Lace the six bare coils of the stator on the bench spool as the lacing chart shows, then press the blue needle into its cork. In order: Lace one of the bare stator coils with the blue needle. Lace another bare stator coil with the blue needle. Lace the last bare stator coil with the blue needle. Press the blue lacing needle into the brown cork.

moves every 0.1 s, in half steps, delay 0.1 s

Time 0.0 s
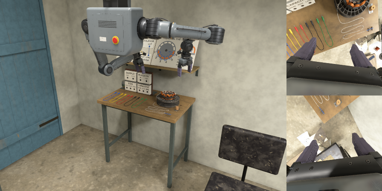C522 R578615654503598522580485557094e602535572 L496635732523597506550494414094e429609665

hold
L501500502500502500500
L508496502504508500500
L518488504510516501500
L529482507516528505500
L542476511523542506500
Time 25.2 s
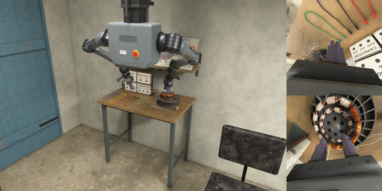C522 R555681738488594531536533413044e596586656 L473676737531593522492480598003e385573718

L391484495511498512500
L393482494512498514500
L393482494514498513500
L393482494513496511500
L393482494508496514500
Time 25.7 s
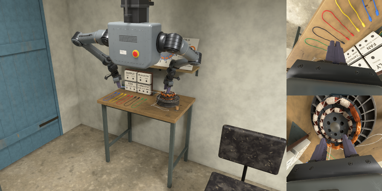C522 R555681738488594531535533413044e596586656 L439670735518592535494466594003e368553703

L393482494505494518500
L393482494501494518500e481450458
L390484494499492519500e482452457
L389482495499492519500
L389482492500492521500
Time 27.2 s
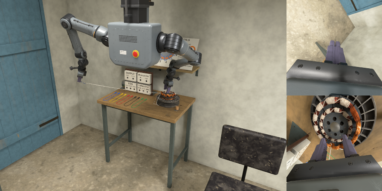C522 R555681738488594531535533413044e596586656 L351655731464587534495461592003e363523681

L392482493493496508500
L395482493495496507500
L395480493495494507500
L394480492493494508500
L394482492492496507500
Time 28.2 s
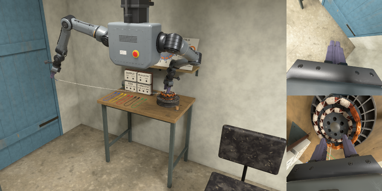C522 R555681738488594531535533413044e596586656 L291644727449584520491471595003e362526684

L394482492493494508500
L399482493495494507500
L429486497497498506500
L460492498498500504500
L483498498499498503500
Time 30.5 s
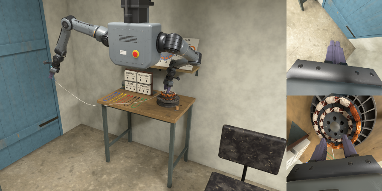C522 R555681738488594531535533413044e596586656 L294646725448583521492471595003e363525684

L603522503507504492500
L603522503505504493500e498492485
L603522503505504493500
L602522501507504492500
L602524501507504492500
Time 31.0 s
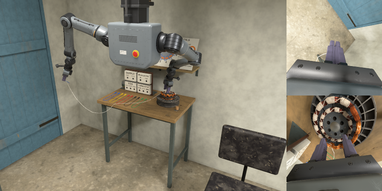C522 R555681738488594531535533413044e596586656 L323652726455585527493466594003e363522680

L603524503505504493500
L603522503506504494500
L601522504505506493500
L603522503505506488500
L605522502503506485500
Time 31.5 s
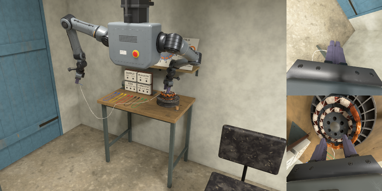C522 R555681738488594531535533413044e596586656 L355659727464587534495461592003e362526683

L604524500501508481500
L604524500501508481500e495528512
L607524501501508481500
L607522501501508481500
L607522501500508479500
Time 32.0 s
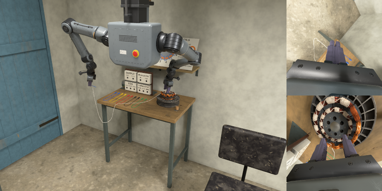C522 R555681738488594531536533413044e596586656 L382665727479590537495461592003e362532687

L607522501500508479500
L605522502501508481500
L604522500502508483500
L606522499501508481500
L606522499501508481500
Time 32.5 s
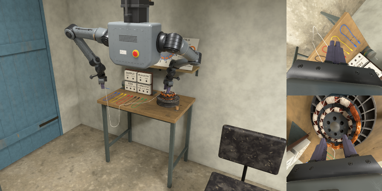C522 R555681738488594531535533413044e596586656 L411671727499592538495462592003e364544696

L605520502499506482500
L604520500499504482500
L606520499495500482500
L604522496490496483500
L603522499487494482500
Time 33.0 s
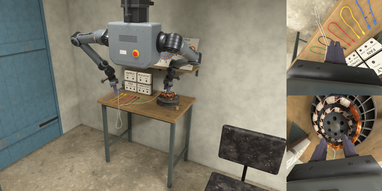C522 R555681738488594531535533413044e596586656 L441677727517592536492464593003e370560706

L603522499486492483500
L605520498487492485500e555554544
L605520498488494484500
L603520499487494482500
L602520497487492482500
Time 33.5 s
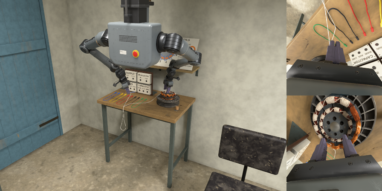C522 R555681738488594531535533413044e596586656 L470683726530592527481478596003e384576717

L605520498488492484500
L605520498488492484500
L603520499486492483500e565544518
L600520502486494483500e566540515
L590516508491496489500e563536510
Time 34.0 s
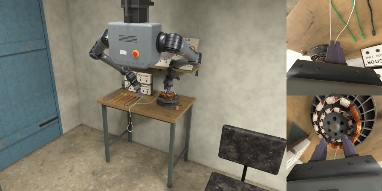C522 R555681738488594531535533413044e596586656 L499689725543589518471494596003e402590723

L575514510497498495500e560530507
L568516514e560524507
L561514518e557520507
L543510515e541514504
L523506508e522506501
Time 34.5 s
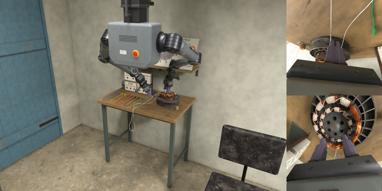C522 R555681738488594531536533413044e596586656 L521693729547587515469500595003e419598725

hold
L501500502
hold
hold
hold
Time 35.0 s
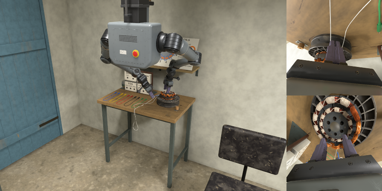C522 R555681738488594531536533413044e596586656 L524694730547587515469500595003e422599725

hold
R500502500500500500470 L515500505
R499506503 L529500511
R499506503 L534498511
R499506503 L528498509
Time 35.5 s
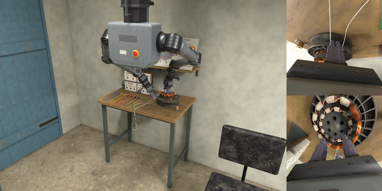C522 R555682738488594531536533413044e595586656 L528694731547587515469500595003e427600725

R499510503 L526496508
R500512504 L526496508
R499514505 L526494508
R499516505 L527494510
R497518506 L527494510
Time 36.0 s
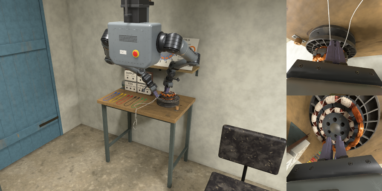C522 R555685739488594531535533413014e593588657 L535693733547587515469500595003e432601726

R499518505 L525494507
R498514504 L516496504
R498508501 L506500503
L503500501
hold
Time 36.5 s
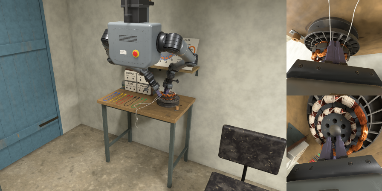C522 R554689740488594531536533413014e590589658 L540692735547587515469500595003e437601726

R503500501500500500486
hold
hold
hold
hold
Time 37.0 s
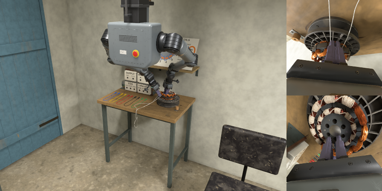C522 R554689740488594531536533413014e590589658 L540692735547587515469500595003e437601726

hold
L500500500499500498511
hold
hold
hold
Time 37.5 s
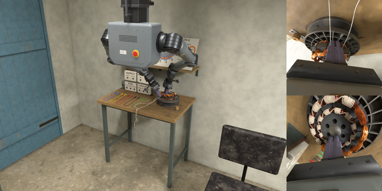C522 R554689740488594531536533413002e590589658 L540692735548587515469500595003e436601726

hold
hold
R503498501502500499500 L497498499
R514492504503500494500 L491486496
R527486507504500486500 L483474494500500500514
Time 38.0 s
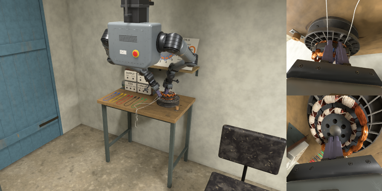C522 R555689740489594532536534413002e591589658 L540692735548586515469500595014e435601726

R530482513505500485500 L479472491501496502500e475484509
R527478510505500488500 L484474484500492500500
R515470503502500492500 L490476474500484500500
R501466497499496498500 L496480468499474503500
R485480490495484507500 L499486462499470503500
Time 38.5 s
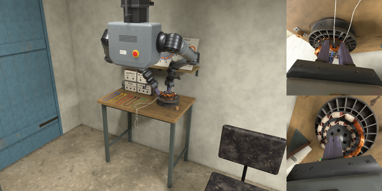C522 R561683742499594535539533414002e593586658 L535685731547587519463500593028e430599727

R472494484494472513500 L501488462499472503500
R462502478493468516500 L500492477498482501500
R465504479493472516500 L501498495500494500500
R478502490496482509500
hold
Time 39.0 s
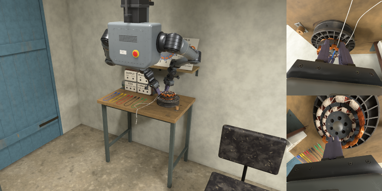C522 R553681738480594527555534424002e595584657 L535682724541587527445500584028e432603724

hold
hold
hold
hold
hold
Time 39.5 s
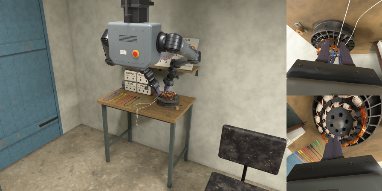C522 R553681738480594527556534425002e595584658 L535682724541587527445500584028e432603724

L508502509500500500486
L517506518
L523506519
L522506518e522496506
L512504514
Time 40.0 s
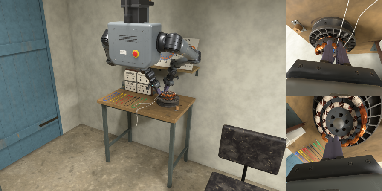C522 R553681738480594527556534425002e595584658 L539683727541587527445500584014e435603724

R500500500 L506500506
hold
L500500500
L500500500500500500486
hold
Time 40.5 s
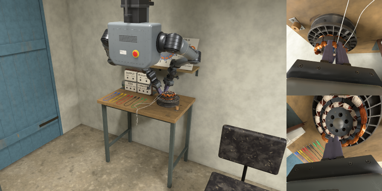C522 R553681738480594527556534425002e595584657 L540684729541587527445500584014e437603725

L500500500
hold
hold
hold
R500500500500500500517
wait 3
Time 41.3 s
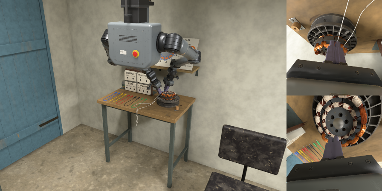C522 R553681738480594527556534425002e595584657 L540684729541587527445500584003e437603725

hold
hold
R500496500500500500524 L485500490
R502490499500498500500 L456498472
R503492498500492500500 L436500456
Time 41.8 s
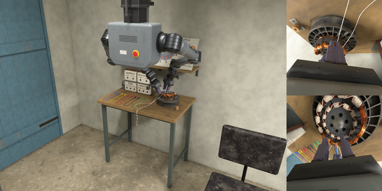C522 R553680738480594527557534425044e596583657 L536683726541587526445500584003e433603724

R509500495500484500500 L432500454
R513504495500480500500 L431500447495500499500e437488495
R516506496500478500500 L424500440485500497500e429482492
R514506497502478499500 L417504432477500497500e423480486
R513508495502480499500 L415504429475500496500e421478483
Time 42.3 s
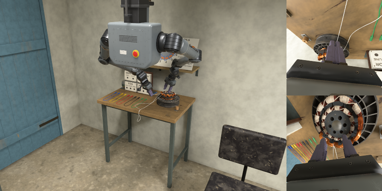C522 R556680736476594523568534435043e596582658 L517683712542589520445507583003e418600723

R510506494500486500500 L417504428476500498500e424476479
R505502497500492500500 L417504428476500498500e425472478
L417502428475500496500e429468476
L415502429476500495500e430464473
L415502429477500497500
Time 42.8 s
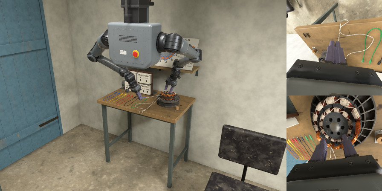C522 R558681736474594522574534442043e596581658 L494684692544590499445528579003e397593717

L418502429476500498500
L418502429475500496500
L417502428476500495500
L417500428477500497500
L417498428477500500500
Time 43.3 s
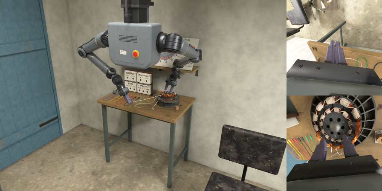C522 R558681736474594522574534442043e596581658 L468684670547585477447548569003e378580708

L415498429480502505500
L412500431487506514500
L412500431491510521500
L411498429491512521500
L411498429491512521500
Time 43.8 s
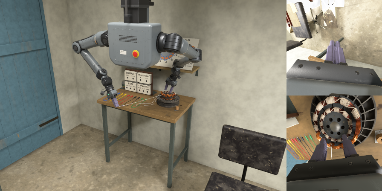C522 R558681736474594522574534442043e596581658 L446684653536586465444550566003e372573704

L409498430491510524500
L412496431491510524500
L412496431492510523500
L411496429492510523500
L409494430492510523500
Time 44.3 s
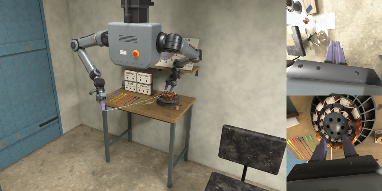C522 R558681736474594522574534442043e596581658 L421683633513589455441543568003e369569701

L410494432492510523500e501508497
L412494431491512524500
L413496432493510520500
L412496431498506517500
L413494432503504514500
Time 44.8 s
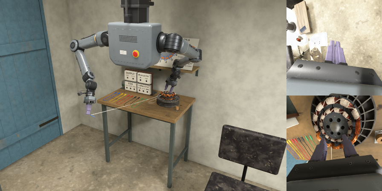C522 R558681736474594522574534442043e596581658 L393682612489586450439534571003e368572698

L416494433504504511500
L416496433504504511500
L416496433502504512500
L416496433502502512500
L416496433504502511500
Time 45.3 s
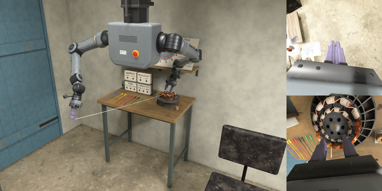C522 R558681736474594521574534442043e596581658 L372681595479585453438526574003e367578692

L415494431504504511500
L414494434502504512500
L414496434502504512500
L416496433504504511500
L417494432504504511500
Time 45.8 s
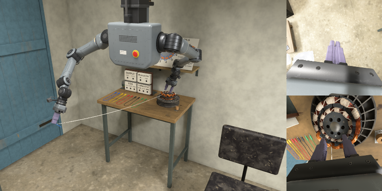C522 R558681736474594522574534442043e596581658 L347680577468584456438516577003e366587679

L416494433502504512500
L429496444501502511500
L454496464502502508500
L477498483
hold
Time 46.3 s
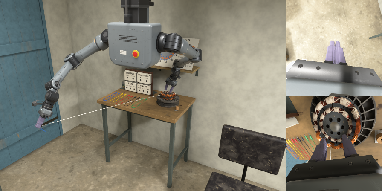C522 R558681736474594521574534442043e596581658 L330679562460582460439509579003e367593662

hold
hold
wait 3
L534502524498498497500
L572504549495498491500
L587508563496498489500
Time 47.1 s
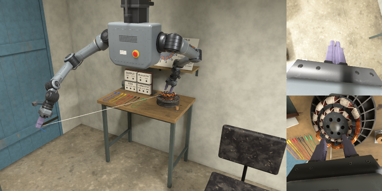C522 R558682735474594521574534442043e596581658 L332678564461582459439510578003e367592664

L588508560498496488500e502482559
L587506559498496488500
L587506559498496488500
L587508559497496490500
L587508559497496490500
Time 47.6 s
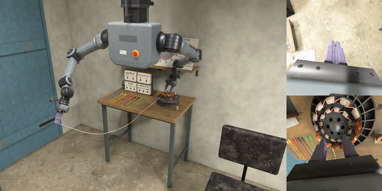C522 R558681736474594522574534442043e596581658 L359680582472585455438520576003e366584683

L587506559498496488500
L586504557498496488500
L587506559496498489500
L587508559496498489500
L587506559496496489500
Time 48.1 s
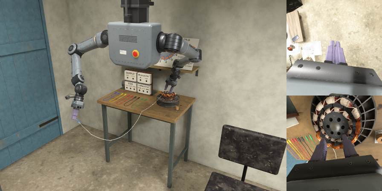C522 R557681736474594522574534442043e596581658 L381682597481586452438528574003e367579690

L587506559498496488500
L585506560499496487500e512498525
L587506559499494487500
L589506562502492483500
L588506560507492480500
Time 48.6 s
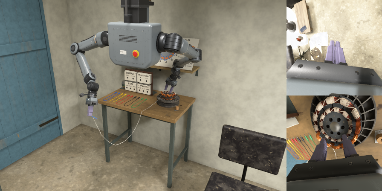C522 R558681736474594522574534442043e596581658 L405683614494586450439536571003e370577697

L588506560509490479500
L590506561509490479500
L591506563509490479500
L590506561508490477500
L589506562508490477500
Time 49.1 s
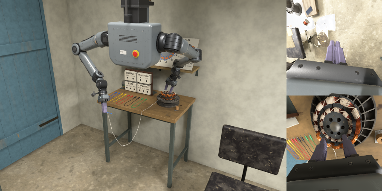C522 R558681736474594522574534442043e596581658 L430685631515589456441543568003e371577700

L589506562509490479500
L590504561509490479500
L589504562507490480500e521520516
L590504564507490480500
L590504564509490479500
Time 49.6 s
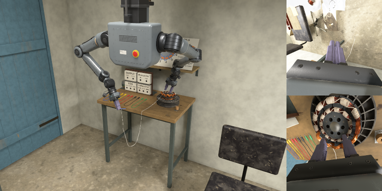C522 R558681736474594522574534442043e596581658 L458686650539586466445551566003e377583704

L587506563515490487500
L583506565521490497500
L583506565525490504500
L583506568527490507500e552552514
L582506566527490507500e557552516
